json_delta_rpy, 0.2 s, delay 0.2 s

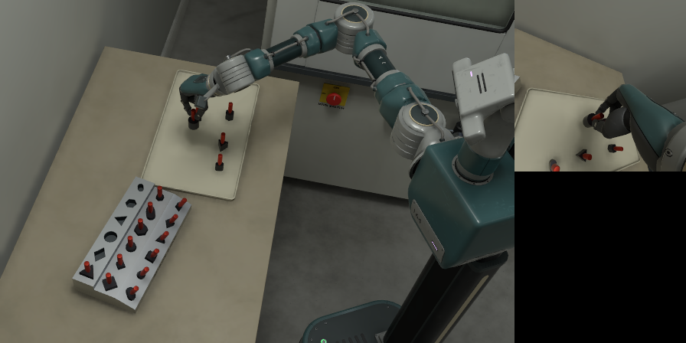R 444 -537 946, 0 -1 -100, 56 -83 0, 1, tips 15 35 124, 16 57 126, 6 45 64, -10 41 57, -22 41 52. Base. Camera 803 566 2213, -28 -55 -79, -94 34 10

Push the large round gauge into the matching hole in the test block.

{"arm": {"position": {"x": 35.1, "y": 32.0, "z": 1.6}, "rotation": {"roll": 0.1, "pitch": 0.0, "yaw": 4.0}, "grip": 0.00}}
